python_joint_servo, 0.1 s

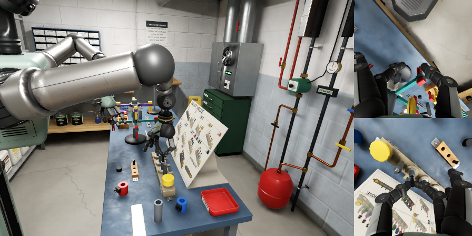R joints 109 27 -115 101 -71 15 41, 525 -130 123, -3 2 -100, -53 85 3, 3, tips 0 -12 144, 23 80 144, 0 9 145, -23 81 144. L joints 128 53 -125 140 -72 11 113, 368 246 153, 0 0 -100, -52 85 1, 32, tips 0 26 145, 23 -101 131, 0 -24 146, -23 -102 129. Torso joints 745. Base. Camera 204 -818 564, 45 82 -35, 88 -47 5
right.servo_j([1.903, 0.474, -1.999, 1.762, -1.234, 0.266, 0.712])
right.gripper.move(0.003)
right.move_thumb(0.000, -0.012, 0.144)
right.move_index(0.023, 0.080, 0.144)
right.move_middle(0.000, 0.009, 0.145)
right.move_ring(-0.023, 0.081, 0.144)
left.servo_j([2.230, 0.924, -2.181, 2.436, -1.249, 0.199, 1.972])
left.gripper.move(0.032)
left.move_thumb(0.000, 0.026, 0.145)
left.move_index(0.023, -0.101, 0.131)
left.move_middle(0.000, -0.024, 0.146)
left.move_ring(-0.023, -0.102, 0.129)
torso.move(0.745)
base.move(0.000, 0.000, 0.000)

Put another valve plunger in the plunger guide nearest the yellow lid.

right.servo_j([1.896, 0.476, -2.001, 1.765, -1.229, 0.256, 0.714])
right.gripper.move(0.000)
right.move_thumb(0.000, 0.006, 0.134)
right.move_index(0.023, 0.077, 0.145)
right.move_middle(0.000, -0.021, 0.127)
right.move_ring(-0.023, 0.078, 0.145)
left.servo_j([2.230, 0.925, -2.181, 2.437, -1.249, 0.199, 1.973])
left.gripper.move(0.033)
left.move_thumb(0.000, 0.026, 0.144)
left.move_index(0.023, -0.103, 0.129)
